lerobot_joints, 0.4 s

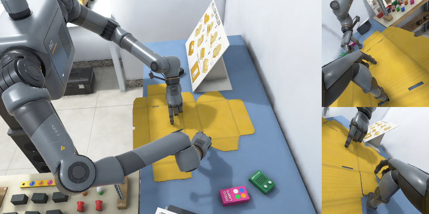R joints 27 52 -49 87 99 -31 -54, 572 -175 17, 14 23 -96, 49 83 27, 40, tips 17 7 114, 27 83 116, 6 44 75, -13 40 67. L joints 28 37 -51 97 69 -55 -42, 483 36 16, 1 -2 -100, -8 100 -2, 64, tips 17 9 123, 28 -99 125, 6 -44 75, -13 -40 67. Torso joints 759. Base. Camera 457 -791 932, -2 69 -72, 100 -5 -8
{"right_j1.pos": 27.4, "right_j2.pos": 52.0, "right_j3.pos": -48.5, "right_j4.pos": 87.3, "right_j5.pos": 99.2, "right_j6.pos": -31.4, "right_j7.pos": -53.9, "right_grip.pos": 42, "right_thumb_x.pos": 17.2, "right_thumb_y.pos": 7.0, "right_thumb_z.pos": 114.4, "right_index_x.pos": 27.1, "right_index_y.pos": 83.1, "right_index_z.pos": 115.9, "right_middle_x.pos": 5.6, "right_middle_y.pos": 43.9, "right_middle_z.pos": 75.1, "right_ring_x.pos": -13.1, "right_ring_y.pos": 40.4, "right_ring_z.pos": 66.7, "left_j1.pos": 27.6, "left_j2.pos": 36.6, "left_j3.pos": -51.4, "left_j4.pos": 97.3, "left_j5.pos": 68.6, "left_j6.pos": -55.2, "left_j7.pos": -42.0, "left_grip.pos": 67, "left_thumb_x.pos": 17.0, "left_thumb_y.pos": 9.3, "left_thumb_z.pos": 123.0, "left_index_x.pos": 28.3, "left_index_y.pos": -98.8, "left_index_z.pos": 124.9, "left_middle_x.pos": 5.6, "left_middle_y.pos": -43.9, "left_middle_z.pos": 75.1, "left_ring_x.pos": -13.1, "left_ring_y.pos": -40.3, "left_ring_z.pos": 66.6, "t1.pos": 759.1, "forward.pos": 0.0, "left.pos": 0.0, "turn_left.pos": 0.0}

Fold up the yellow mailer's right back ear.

{"right_j1.pos": 28.7, "right_j2.pos": 49.8, "right_j3.pos": -48.8, "right_j4.pos": 85.3, "right_j5.pos": 99.4, "right_j6.pos": -32.1, "right_j7.pos": -54.4, "right_grip.pos": 27, "right_thumb_x.pos": 18.2, "right_thumb_y.pos": 11.3, "right_thumb_z.pos": 114.5, "right_index_x.pos": 27.5, "right_index_y.pos": 83.3, "right_index_z.pos": 115.9, "right_middle_x.pos": 5.6, "right_middle_y.pos": 43.9, "right_middle_z.pos": 75.2, "right_ring_x.pos": -13.2, "right_ring_y.pos": 40.6, "right_ring_z.pos": 66.6, "left_j1.pos": 27.5, "left_j2.pos": 36.1, "left_j3.pos": -52.0, "left_j4.pos": 95.5, "left_j5.pos": 68.5, "left_j6.pos": -54.9, "left_j7.pos": -42.9, "left_grip.pos": 53, "left_thumb_x.pos": 16.3, "left_thumb_y.pos": 3.0, "left_thumb_z.pos": 124.3, "left_index_x.pos": 27.9, "left_index_y.pos": -97.4, "left_index_z.pos": 125.5, "left_middle_x.pos": 5.6, "left_middle_y.pos": -43.9, "left_middle_z.pos": 74.6, "left_ring_x.pos": -13.0, "left_ring_y.pos": -39.8, "left_ring_z.pos": 66.8, "t1.pos": 758.0, "forward.pos": -0.1, "left.pos": 0.0, "turn_left.pos": -0.1}
